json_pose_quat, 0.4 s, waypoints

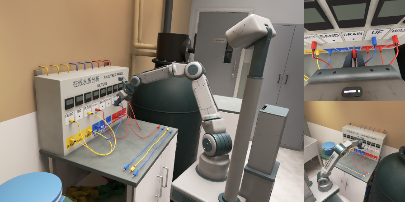R 725 38 196, 61 16 -78, 27 -96 1, 14. Base. Camera -225 942 605, 57 -77 -28, -79 -61 7
{"arm": {"position": [0.725, 0.038, 0.196], "rotation": [0.039, -0.934, -0.129, -0.330], "gripper": 0.014}, "base": [0.000, 0.000, 0.000]}

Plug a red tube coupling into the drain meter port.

{"arm": {"position": [0.727, 0.040, 0.195], "rotation": [0.039, -0.934, -0.131, -0.331], "gripper": 0.000}}
